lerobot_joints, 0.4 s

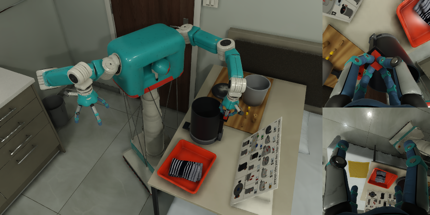R joints 54 105 -22 102 -66 115 114, 321 -495 450, 0 0 -100, 0 100 0, 126, tips 0 -73 123, 72 0 123, 0 72 123, -72 0 123. L joints 95 26 -83 50 -74 94 -18, 561 119 257, -13 2 -99, 49 -87 -8, 6, tips 0 10 123, 14 0 123, 0 -9 123, -13 0 123. Torso joints 496. Base. Camera 1149 -697 1239, -59 40 -70, 59 81 -3
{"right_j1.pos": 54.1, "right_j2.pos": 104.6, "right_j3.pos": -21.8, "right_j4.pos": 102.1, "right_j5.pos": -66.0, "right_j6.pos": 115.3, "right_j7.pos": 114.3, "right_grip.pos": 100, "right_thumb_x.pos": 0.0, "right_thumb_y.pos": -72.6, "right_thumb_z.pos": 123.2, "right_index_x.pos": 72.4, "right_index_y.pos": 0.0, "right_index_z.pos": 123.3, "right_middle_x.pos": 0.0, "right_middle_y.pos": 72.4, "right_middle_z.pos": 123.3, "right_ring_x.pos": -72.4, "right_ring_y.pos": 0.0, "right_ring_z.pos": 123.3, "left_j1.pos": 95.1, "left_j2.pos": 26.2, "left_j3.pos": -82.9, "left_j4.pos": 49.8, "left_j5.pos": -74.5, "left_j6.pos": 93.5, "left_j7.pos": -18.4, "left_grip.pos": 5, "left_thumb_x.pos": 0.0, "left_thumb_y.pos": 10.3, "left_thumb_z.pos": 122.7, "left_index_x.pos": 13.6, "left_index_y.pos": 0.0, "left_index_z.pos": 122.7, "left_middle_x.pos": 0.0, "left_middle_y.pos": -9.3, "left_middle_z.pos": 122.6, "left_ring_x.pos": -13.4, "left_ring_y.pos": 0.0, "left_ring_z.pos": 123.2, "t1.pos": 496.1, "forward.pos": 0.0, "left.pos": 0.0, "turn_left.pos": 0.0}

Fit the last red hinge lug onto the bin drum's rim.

{"right_j1.pos": 54.0, "right_j2.pos": 104.7, "right_j3.pos": -21.8, "right_j4.pos": 102.1, "right_j5.pos": -66.0, "right_j6.pos": 115.3, "right_j7.pos": 114.2, "right_grip.pos": 100, "right_thumb_x.pos": 0.0, "right_thumb_y.pos": -72.5, "right_thumb_z.pos": 123.2, "right_index_x.pos": 72.3, "right_index_y.pos": 0.0, "right_index_z.pos": 123.3, "right_middle_x.pos": 0.0, "right_middle_y.pos": 72.3, "right_middle_z.pos": 123.3, "right_ring_x.pos": -72.3, "right_ring_y.pos": 0.0, "right_ring_z.pos": 123.3, "left_j1.pos": 95.6, "left_j2.pos": 31.4, "left_j3.pos": -84.9, "left_j4.pos": 60.6, "left_j5.pos": -74.8, "left_j6.pos": 87.1, "left_j7.pos": -13.3, "left_grip.pos": 0, "left_thumb_x.pos": 0.0, "left_thumb_y.pos": -11.5, "left_thumb_z.pos": 108.3, "left_index_x.pos": -16.5, "left_index_y.pos": 2.0, "left_index_z.pos": 102.7, "left_middle_x.pos": 0.0, "left_middle_y.pos": 18.9, "left_middle_z.pos": 100.4, "left_ring_x.pos": 17.6, "left_ring_y.pos": 2.0, "left_ring_z.pos": 100.2, "t1.pos": 496.0, "forward.pos": 0.0, "left.pos": 0.0, "turn_left.pos": 0.0}
